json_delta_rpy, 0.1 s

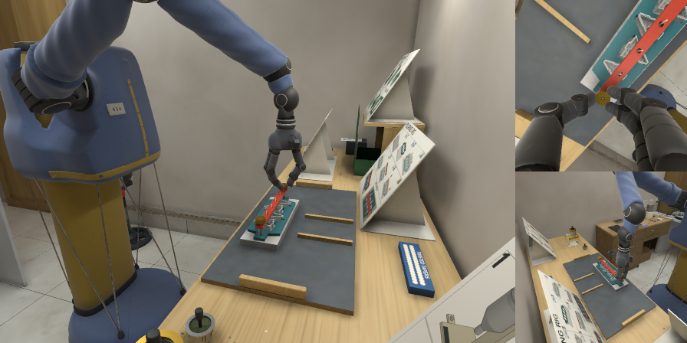R 781 -24 100, -1 0 -100, -83 -56 1, 16, tips 0 -20 176, 15 19 178, -15 18 178. Base. Camera 994 -902 428, -31 90 -31, 95 32 -2

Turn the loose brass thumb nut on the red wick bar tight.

{"arm": {"rotation": {"roll": 0.1, "pitch": 0.0, "yaw": -10.7}, "grip": 0.01}}
